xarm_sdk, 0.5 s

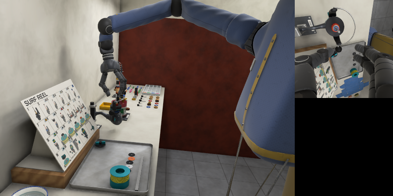R 761 -378 254, -27 15 -95, -96 7 28, 54, tips 0 -39 176, 15 38 179, -15 38 178. Base. Camera 376 808 578, 16 -95 -27, -98 -18 7
arm.set_servo_cartesian([761.0, -377.7, 253.9, 163.6, 7.1, -96.2])
arm.set_gripper_position(303)
arm.move_thumb(0.0, -38.9, 176.4)
arm.move_index(15.2, 37.9, 178.5)
arm.move_middle(-15.2, 37.8, 178.4)
base.move(0.0, 0.0, 0.0)

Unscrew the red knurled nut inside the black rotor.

arm.set_servo_cartesian([781.5, -429.0, 264.0, 161.7, 0.1, -93.8])
arm.set_gripper_position(304)
arm.move_thumb(0.0, -38.9, 176.8)
arm.move_index(15.2, 38.0, 178.6)
arm.move_middle(-15.2, 37.9, 178.5)
